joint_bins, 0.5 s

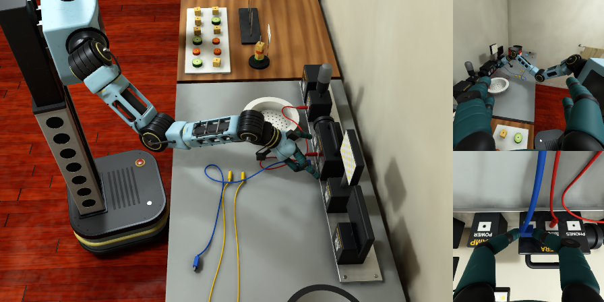R joints 31 29 27 78 24 -71 -108, 607 -589 957, 74 -21 -64, 27 96 0, 14, tips 18 -18 131, 19 12 130, -19 71 128, -19 -72 128. L joints 57 28 -15 99 -61 88 -117, 431 65 1239, -18 -96 -22, -98 16 11, 112, tips 19 66 131, 19 -66 131, -19 -66 131, -19 66 131. Torso joints 674. Base. Camera 149 -1308 1981, 18 61 -77, 96 -29 0

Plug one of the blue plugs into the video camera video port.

139 127 119 105 121 145 130 0 128 128 128 128 128 128 128 128 128 128 128 128 128 128 128 128 128 128 128 255 128 128 128 128 128 128 128 128 128 128 128 128 128 128 128 128
